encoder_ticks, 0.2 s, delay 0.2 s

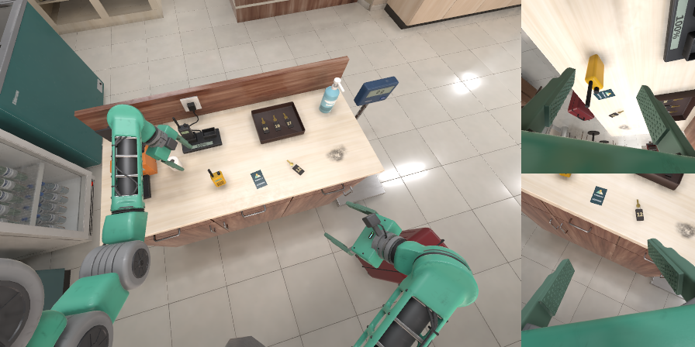R joints 2 -28 62 73 78 -116 131, 457 -98 294, 16 62 -77, 98 0 20, 104. L joints 47 -27 58 69 65 -129 116, 335 478 200, 20 -26 -94, 91 40 8, 86. Torso joints 561. Base. Camera 245 35 879, 30 23 -93, 61 -79 0
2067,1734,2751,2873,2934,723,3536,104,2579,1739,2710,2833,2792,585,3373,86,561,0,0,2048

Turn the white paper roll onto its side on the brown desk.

2067,1734,2751,2873,2934,723,3536,104,2537,1773,2610,2876,2529,720,3212,84,561,0,0,2048
